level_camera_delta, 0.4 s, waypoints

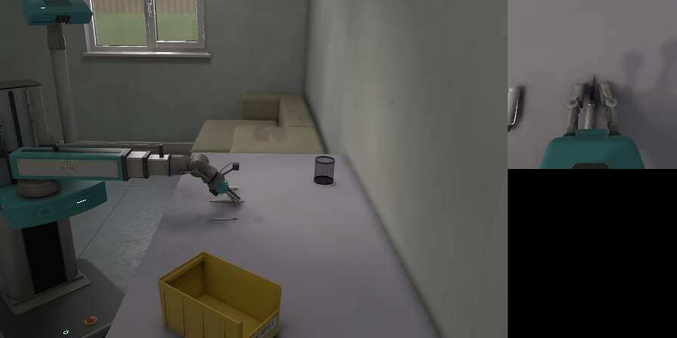R -56 690 1474, 69 72 8, 11 0 -99, 22. Camera 703, 0 36 93, 100 -1 0

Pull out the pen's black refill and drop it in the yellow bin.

R500501500500500501490
